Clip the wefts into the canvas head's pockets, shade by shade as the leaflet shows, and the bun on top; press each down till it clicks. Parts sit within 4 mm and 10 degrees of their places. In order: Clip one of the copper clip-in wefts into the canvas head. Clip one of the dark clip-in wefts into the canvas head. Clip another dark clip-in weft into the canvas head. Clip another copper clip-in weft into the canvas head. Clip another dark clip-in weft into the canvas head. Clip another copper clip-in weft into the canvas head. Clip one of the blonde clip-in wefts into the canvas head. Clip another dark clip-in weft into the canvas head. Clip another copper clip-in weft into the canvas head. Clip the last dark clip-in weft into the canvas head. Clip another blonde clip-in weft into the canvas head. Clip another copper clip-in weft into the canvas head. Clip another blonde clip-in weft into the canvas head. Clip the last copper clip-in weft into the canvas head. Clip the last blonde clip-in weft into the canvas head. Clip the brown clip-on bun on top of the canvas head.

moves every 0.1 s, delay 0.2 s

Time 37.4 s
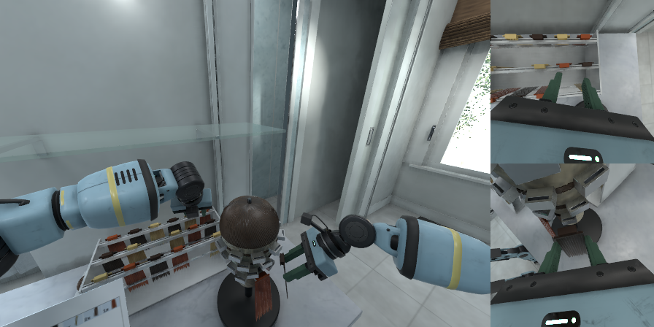C520 R528608336430571510515501599046e624562280 L459590373487585550596499527039e413542290

L512520518501490500500
R500499500 L506519515501494500500
L501515511501497500500
L500510507
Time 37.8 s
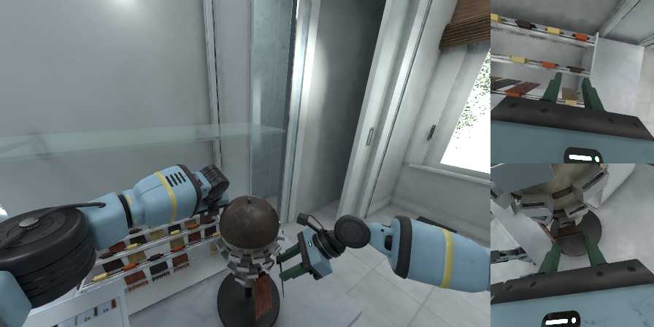C520 R527609337430570510515501599046e622562281 L466600383477587544588499547039e437550295

L500505503
L500502501
hold
hold
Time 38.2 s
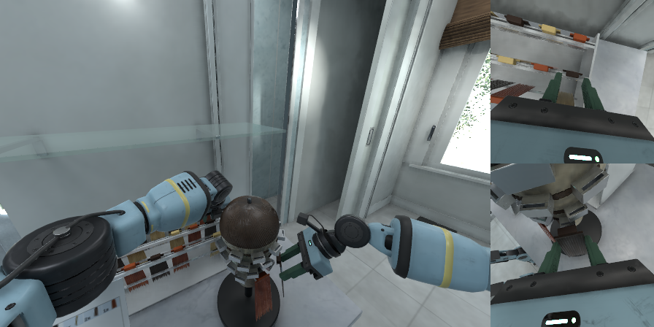C520 R527608337430570510515501599046e622562281 L466604385477586545588499548039e440552295

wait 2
R499500500 L500501501
R497500500 L499503502
R495500501 L499505502
R494500501 L499505502
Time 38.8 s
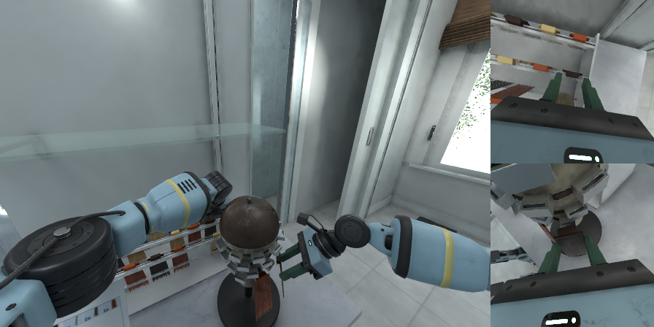C520 R527608337430570510515501599046e622562281 L466604386477586545588499548039e440552295

R494500501 L499504502
R495500501500501500500 L499504502
R495500501 L499504502
R495500501 L499505503
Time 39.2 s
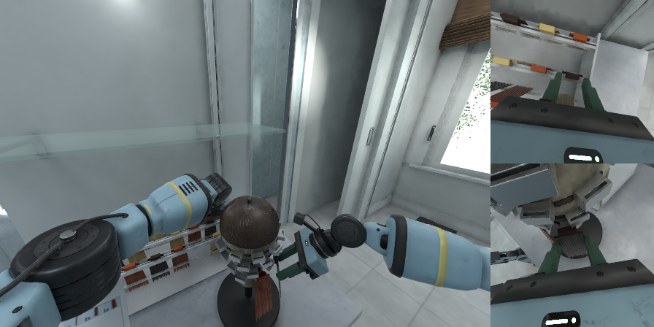C520 R524608337430570510515501599046e621562282 L466606387477586545588499548039e441554295

R496500501 L499505503
R497500500 L499505502
R498501500 L499504502
L498504502
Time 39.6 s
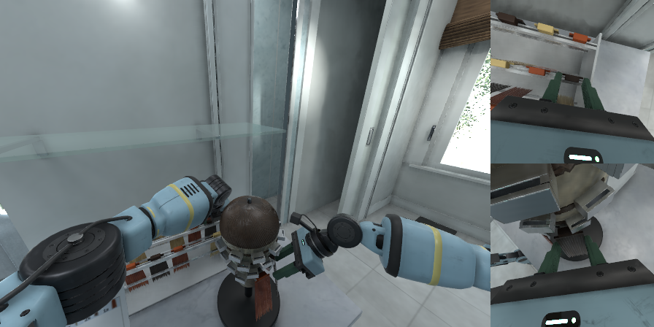C520 R522609338430570511516501599046e620562283 L465608388477586545588499548039e443555295

R500502500 L499503502
R500503500
L500500500500499500476
R500502500
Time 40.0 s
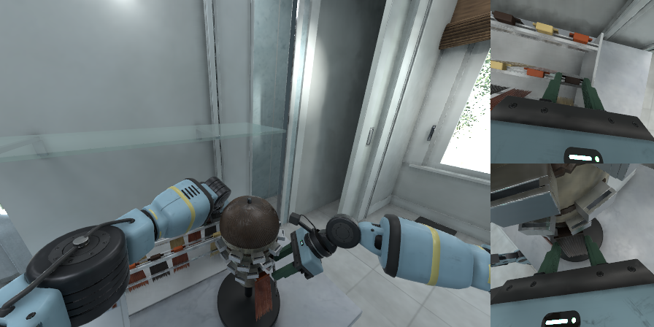C520 R522609338430570511516501599046e619563284 L465610389477586545588499548039e445556295

R500503500
R500504500
R500505500
R500505500
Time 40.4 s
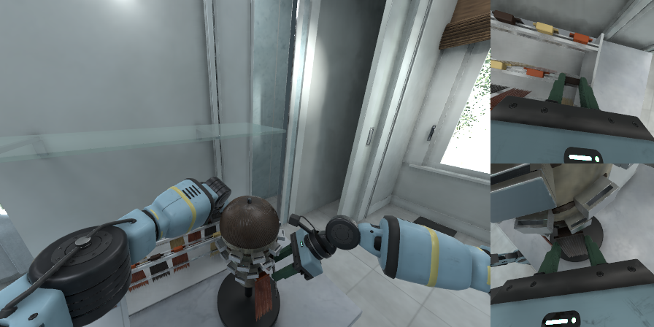C520 R522610338430570511516501599046e619563284 L464610389476586544587499549027e445556295

R501505500
R500500500
hold
hold
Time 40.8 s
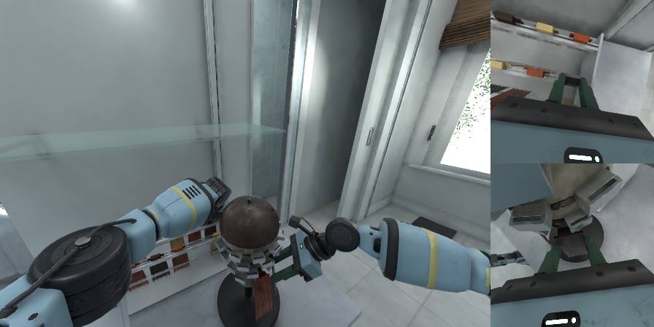C520 R522611338429570511516501599046e619564284 L465610389476586545587499549027e445556295

hold
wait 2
R501499500500500500515
R501499500500500500505
hold
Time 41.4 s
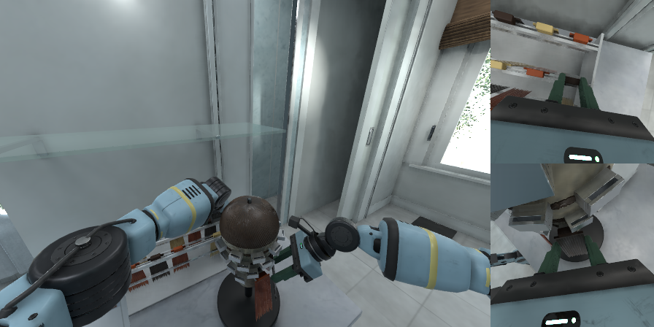C520 R522611338430570511516501599046e619564284 L464610389476586544587499549027e445556295

hold
L500498500
L500492500
L499484500501501500500
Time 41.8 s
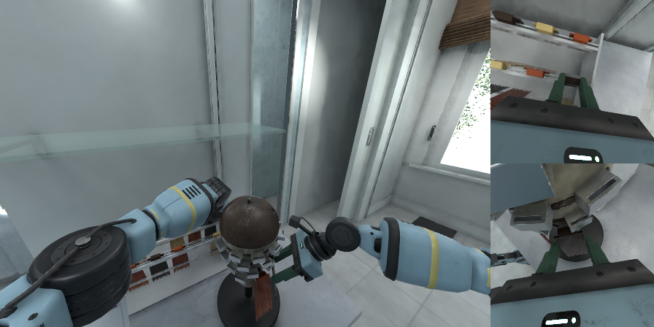C520 R522611338430570511516500599051e619564283 L464610389476586544587499549027e445556295

L497476500502502501500
R502500500 L493470499504504502500
R507499499 L491464496507508504500
R513495496500499500500 L488463491509511504500
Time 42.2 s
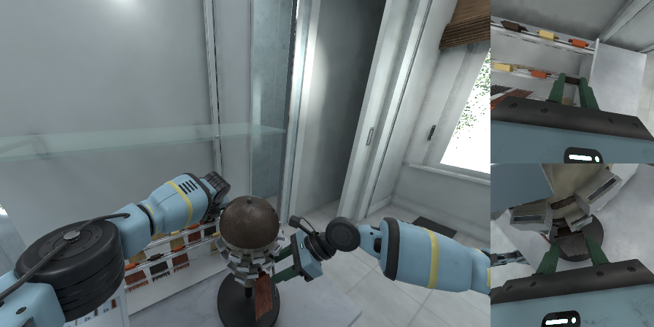C520 R522611338430570511516501599051e619564283 L464603389476586546588499547027e441553295

R519489493500498499500 L488465486510514504500e447476490
R521481488500496499500 L488468480509516503500
R519472482500493498500 L489472474508517502500
R513465476499491497504 L490476467506517501500
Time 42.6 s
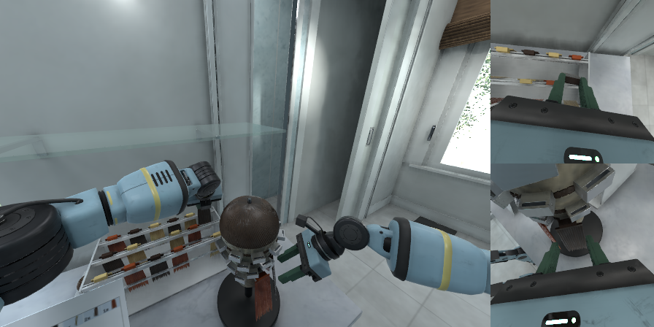C520 R527609336430571510515500599051e623563280 L460588385480577560594499533027e422543293

R504459472499489496500e506480495 L492479460504517500500
R495457469500488495500e500478501 L494479454502517500500
R488457469500487495500e494480507 L496480450500516500500
R482459471500487496500e490481511 L498480450499515500500
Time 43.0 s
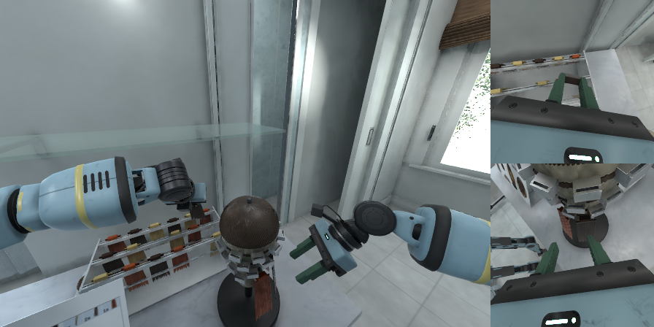C520 R533594326432573501502500600055e628556276 L456577371495570571600499508027e399537283

R477460474500488495500 L500479450497515500500
R471461480500489495500 L502476450496515500500e475488472
R466463489500489496500 L503473452496516501500
R463464496501488497500 L504469454496517501500
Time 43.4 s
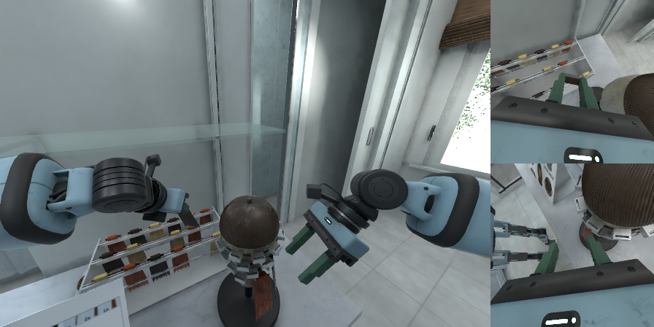C520 R524574313440579489482500598055e621545283 L455566346513571569598499482027e381532267

R462464502501487498500 L506468456495518501500
R461464505500486499500e452477523 L509469458495518501500e494495489
R461466505500486499500e450477519 L512473462496518502500e495488487
R460470503501486499500e448482516 L514478465496519502500
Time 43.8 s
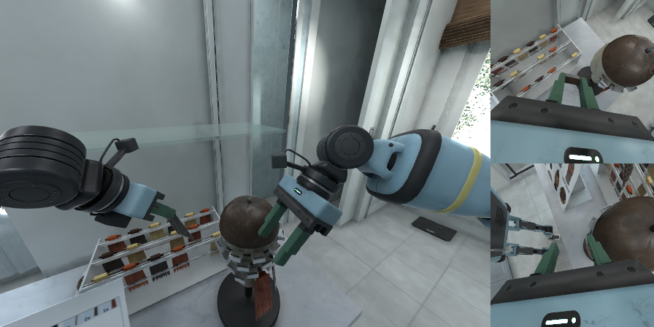C520 R510560311445581480466500594055e607538292 L456554328526574562592499461027e375529259

R459476499501486500500e447486513 L515484467495518503500
R460482497501487500500e451487508 L516490472495516503500
R464494495500490499500e458492505 L517498477496514503500
R471503493500494500500 L517504482496512503500
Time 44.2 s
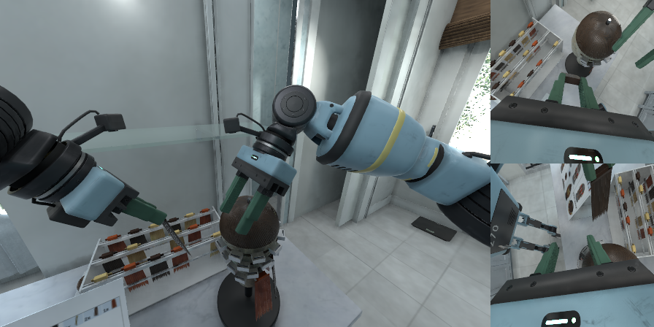C520 R491546312453582468445500583055e579529300 L463545311539579547577500436027e375524256

R479508492501496500500 L515509488497509502500
R486509494 L513510493498506502500
R492508496 L508508497499503501500
R496505497 L504505499
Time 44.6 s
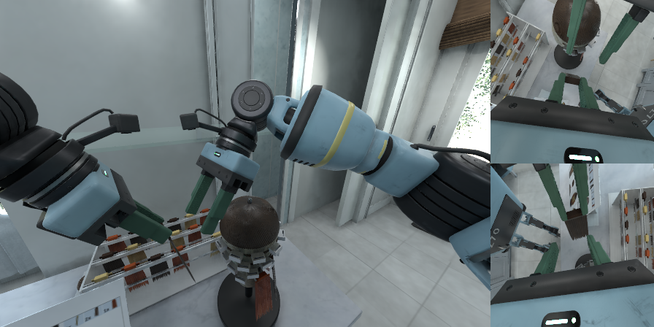C520 R480547309457583464437501578055e570529301 L469547304542582538567500426027e377524259

R499502499
hold
hold
hold
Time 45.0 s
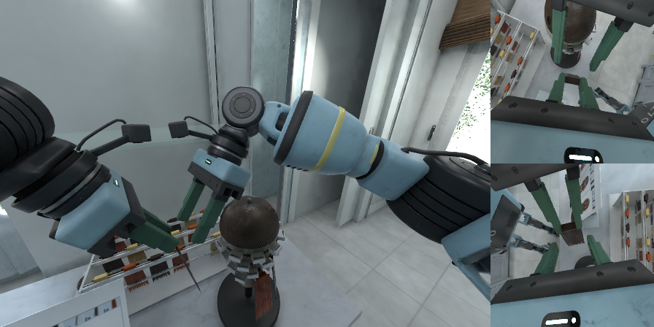C520 R478549308457583465437500578055e569529301 L471549303543583536565500424027e378524260

hold
R498506498500499500500
R495511496500499499500
R494513495
R493513494
R494512495e499504501
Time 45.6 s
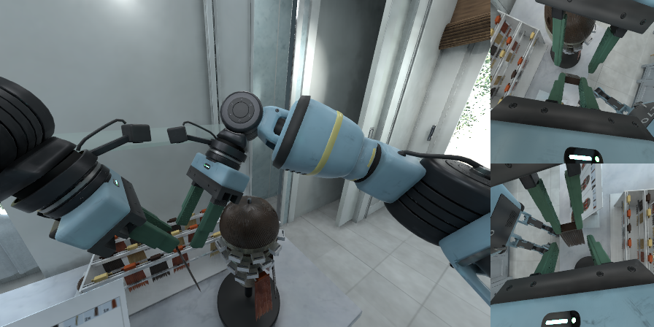C520 R477551307457583464436501577055e568531302 L471549303542583536565500424027e378524260

R496509496e500500500
R497506497
R498504498
hold
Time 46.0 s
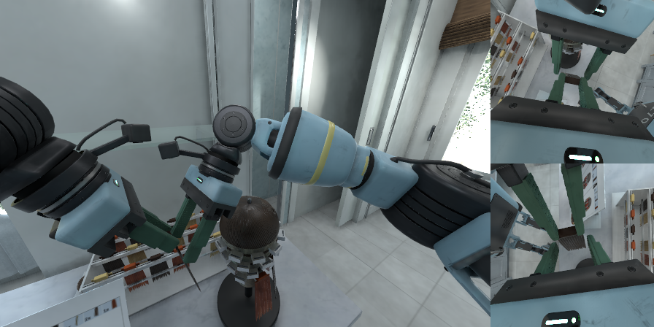C520 R474556305458583464436501577055e567532302 L471549303543583536565500424027e378524260

hold
R500500500500500500479
hold
hold
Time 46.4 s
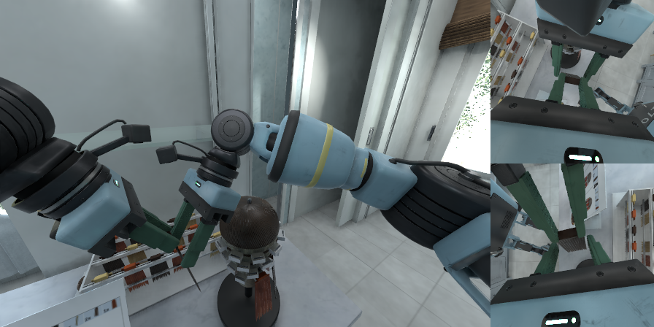C520 R474557305458583464436501577055e567533302 L471549303543583536565500424027e378524260

hold
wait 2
L500500500500500500515
L500500500500500500512
hold
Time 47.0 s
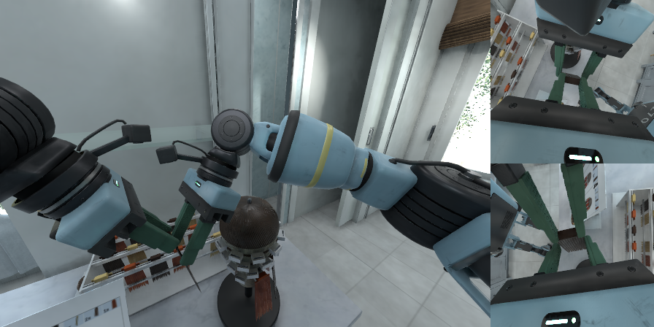C520 R474557305458583464436501577045e567533302 L471549303543583536565499424027e378524260

hold
R502502501 L499498499
R505504504 L496494498
R510508508500503500500 L490490497500499500500
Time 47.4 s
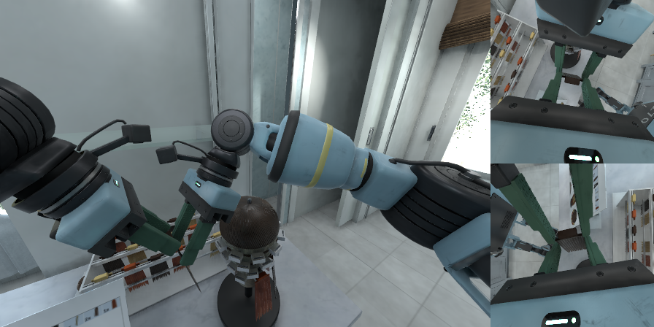C520 R474557305458583464436501577045e567533302 L471549303543583536565499424039e378524260

R514512511500508500500 L482487497500496500500
R514514510500513501500 L475489501501492499500
R511514506499517501500 L469495506501489499500
R506513501499520502500 L466504512501486500500
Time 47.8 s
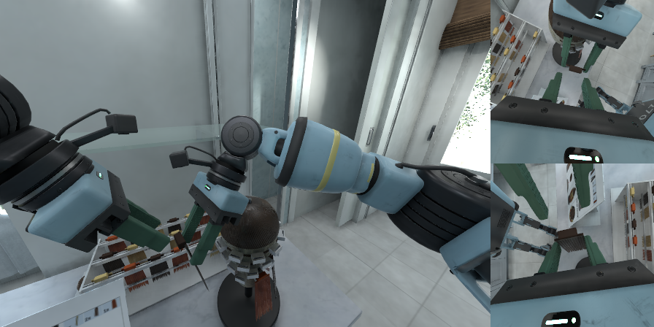C520 R478561308456583467441501581045e572535302 L467545302542583537567499426039e375524257

R502512496498522504500e527499494 L463513518500484500500e487511484
R500511494498523505500 L464522523500482500500e488512486
R498512494499523505500 L466528526500482500500e491512490
R497512496499523506500 L469532528501482500500
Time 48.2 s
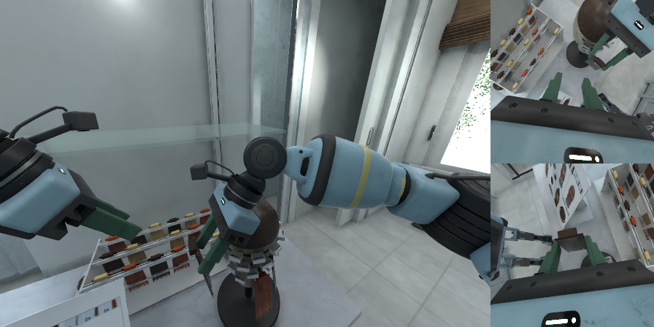C520 R481567309445581480467501594045e584536301 L452546307534582545580499440039e369528250

R497513498500523506500 L469535528501483500500
R498513500500522505500 L469535528501483500500
R499512501500521504500 L467535528501483500500
R499512503500521503500 L466533527501483500500
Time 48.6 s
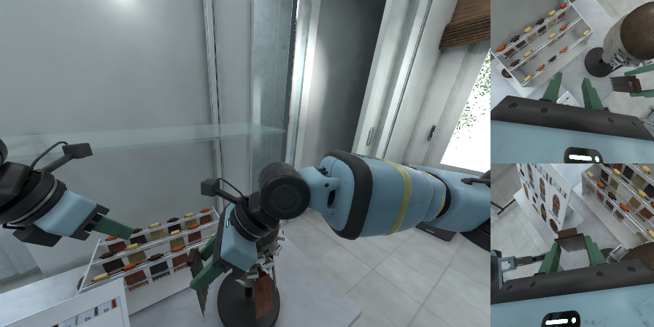C520 R480572307435576501501500600045e591533298 L438560319522582553593499464039e366534246

R500511504501521502500 L464531527501483500500
R500511504501521502500 L463528527501483500500
R501510505500521501500 L462525527500482501500e501504504
R502510506499521500500e485498504 L462521526500482501500
